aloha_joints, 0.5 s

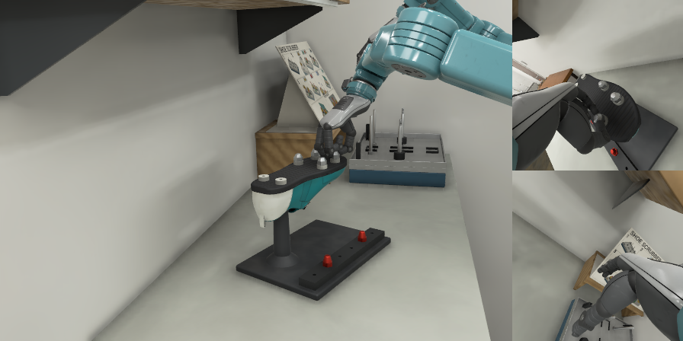R joints 118 42 -72 99 78 -98 55, 532 -195 354, 0 0 -100, 100 0 0, 96, tips 15 -12 123, 21 106 124, 4 106 125. L joints 124 21 -111 94 85 -103 131, 534 170 197, 0 0 -100, -44 -90 0, 6, tips 18 -32 106, 18 -61 107, 7 -43 72. Torso joints 276. Base. Camera 197 1125 470, 47 -84 -28, -88 -48 -5
[2.161, 0.365, -1.932, 1.646, 1.486, -1.795, 2.279, 0.06, 0.018, -0.032, 0.106, 0.018, -0.061, 0.107, 0.007, -0.043, 0.072, 2.059, 0.726, -1.256, 1.732, 1.359, -1.710, 0.956, 1.00, 0.015, -0.012, 0.123, 0.021, 0.106, 0.124, 0.004, 0.106, 0.125, 0.276, 0.000, 0.000, 0.000]

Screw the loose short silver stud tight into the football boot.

[2.199, 0.498, -1.943, 1.831, 1.342, -1.595, 1.975, 0.00, 0.019, -0.036, 0.105, 0.019, -0.055, 0.105, 0.007, -0.043, 0.066, 2.059, 0.724, -1.256, 1.729, 1.358, -1.709, 0.954, 1.00, 0.015, -0.012, 0.123, 0.021, 0.106, 0.124, 0.004, 0.106, 0.125, 0.275, 0.000, 0.000, 0.000]
